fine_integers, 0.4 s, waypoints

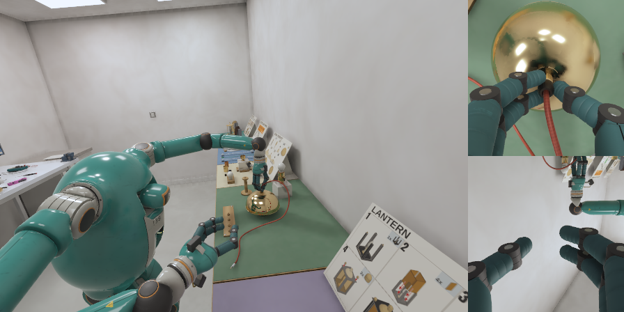R 421 -264 298, 57 82 0, -82 57 1, 28, tips 0 -23 146, 12 22 147, -12 22 147. L 593 241 144, 0 0 -100, 76 65 0, 5, tips 0 15 145, 12 -8 146, -12 -7 146. Base. Camera 453 -738 643, 1 95 -30, 99 -5 -10
42120,-26365,29829,-7446,14445,7523,2812,0,-2324,14556,1151,2198,14656,-1152,2198,14665,59261,24087,14433,13068,28552,52,534,0,1465,14519,1152,-845,14642,-1151,-712,14617,0,0,0

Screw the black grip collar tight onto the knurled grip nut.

42068,-26378,29811,-7453,14513,7569,2824,0,-2335,14554,1152,2209,14650,-1151,2208,14659,59254,24097,14461,24145,20163,106,0,0,169,14017,1152,102,14190,-1152,227,14232,-22,32,0
